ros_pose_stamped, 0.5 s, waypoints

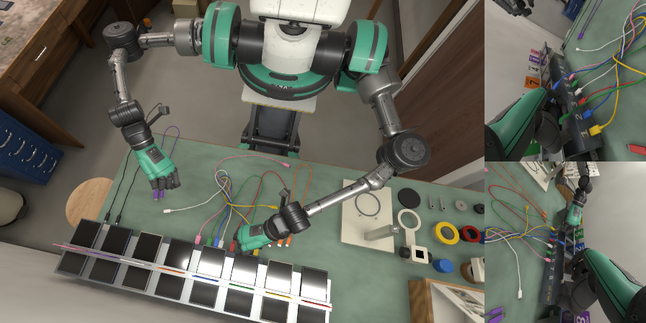R 480 -285 235, 34 -16 -93, 42 91 0, 12, tips 17 28 106, 17 66 108, 6 43 74, -10 41 66, -21 39 60. L 593 -10 117, 40 2 -91, -10 99 -2, 1, tips 18 -34 106, 23 -56 108, 6 -45 63, -10 -43 56, -22 -42 51. Base. Camera 669 -9 909, -41 -9 -91, -20 98 0
right_pose: {position: {x: 0.4796, y: -0.2848, z: 0.2355}, orientation: {x: 0.213, y: 0.958, z: -0.041, w: 0.187}}
right_gripper: {position: 0.0116}
right_thumb: {thumb_x: 0.0173, thumb_y: 0.0281, thumb_z: 0.1063}
right_index: {index_x: 0.0173, index_y: 0.0661, index_z: 0.1076}
right_middle: {middle_x: 0.0064, middle_y: 0.0433, middle_z: 0.0742}
right_ring: {ring_x: -0.0097, ring_y: 0.0407, ring_z: 0.0657}
right_little: {little_x: -0.0209, little_y: 0.0388, little_z: 0.0596}
left_pose: {position: {x: 0.5929, y: -0.0101, z: 0.1171}, orientation: {x: -0.053, y: 0.977, z: -0.001, w: 0.206}}
left_gripper: {position: 0.0009}
left_thumb: {thumb_x: 0.0180, thumb_y: -0.0344, thumb_z: 0.1060}
left_index: {index_x: 0.0225, index_y: -0.0558, index_z: 0.1085}
left_middle: {middle_x: 0.0062, middle_y: -0.0448, middle_z: 0.0625}
left_ring: {ring_x: -0.0104, ring_y: -0.0427, ring_z: 0.0558}
left_little: {little_x: -0.0220, little_y: -0.0421, little_z: 0.0505}
base: {forward: 0.0000, left: 0.0000, turn_left: 0.000}

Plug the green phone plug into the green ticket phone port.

right_pose: {position: {x: 0.4795, y: -0.2849, z: 0.2354}, orientation: {x: 0.213, y: 0.958, z: -0.041, w: 0.187}}
right_gripper: {position: 0.0119}
right_thumb: {thumb_x: 0.0171, thumb_y: 0.0276, thumb_z: 0.1061}
right_index: {index_x: 0.0173, index_y: 0.0669, index_z: 0.1074}
right_middle: {middle_x: 0.0064, middle_y: 0.0433, middle_z: 0.0744}
right_ring: {ring_x: -0.0097, ring_y: 0.0407, ring_z: 0.0649}
right_little: {little_x: -0.0207, little_y: 0.0387, little_z: 0.0596}
left_pose: {position: {x: 0.5944, y: -0.0102, z: 0.1191}, orientation: {x: -0.054, y: 0.978, z: -0.002, w: 0.204}}
left_gripper: {position: 0.0000}
left_thumb: {thumb_x: 0.0211, thumb_y: -0.0454, thumb_z: 0.1000}
left_index: {index_x: 0.0204, index_y: -0.0442, index_z: 0.1010}
left_ring: {ring_x: -0.0106, ring_y: -0.0430, ring_z: 0.0558}
left_little: {little_x: -0.0216, little_y: -0.0421, little_z: 0.0504}
base: {forward: 0.0001, left: 0.0000, turn_left: 0.000}
